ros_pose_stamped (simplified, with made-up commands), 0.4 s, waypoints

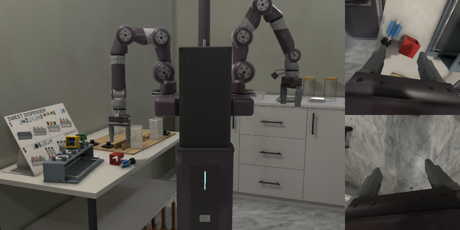R 52 -417 299, 0 0 -100, 92 40 0, 94. L 21 397 127, 0 1 -100, 14 99 1, 70. Base. Camera -1788 88 592, 98 3 -19, 3 -100 -1
right_pose: {position: {x: 0.0521, y: -0.4169, z: 0.2986}, orientation: {x: -0.548, y: -0.836, z: 0.000, w: 0.001}}
right_gripper: {position: 0.0940}
left_pose: {position: {x: 0.0206, y: 0.3975, z: 0.1266}, orientation: {x: -0.073, y: -0.997, z: -0.005, w: 0.001}}
left_gripper: {position: 0.0701}
base: {forward: 0.0000, left: 0.0000, turn_left: 0.000}

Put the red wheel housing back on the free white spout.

right_pose: {position: {x: 0.0519, y: -0.4169, z: 0.2986}, orientation: {x: -0.548, y: -0.836, z: -0.001, w: 0.001}}
left_pose: {position: {x: 0.0390, y: 0.4015, z: 0.1153}, orientation: {x: -0.098, y: -0.992, z: 0.015, w: 0.083}}
left_gripper: {position: 0.0661}
base: {forward: 0.0001, left: 0.0002, turn_left: 0.000}
